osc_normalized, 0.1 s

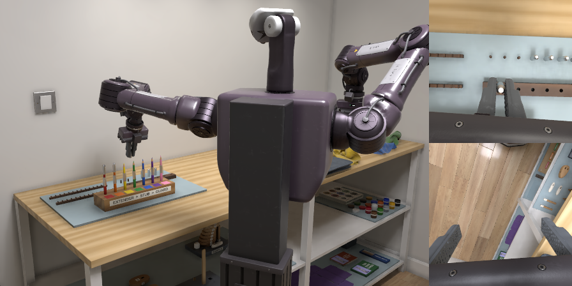R 489 -150 279, 0 0 -100, 0 100 0, 110. L 357 695 147, 18 31 -94, 86 -51 0, 10. Base. Camera -1082 -291 621, 89 38 -24, 39 -92 0

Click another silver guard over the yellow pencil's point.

[0.000, 0.000, 0.000, 0.000, 0.000, 0.000, -1.00, -0.131, -0.053, 0.052, -0.008, 0.002, 0.042, 0.99, 0.000, 0.000, 0.000]
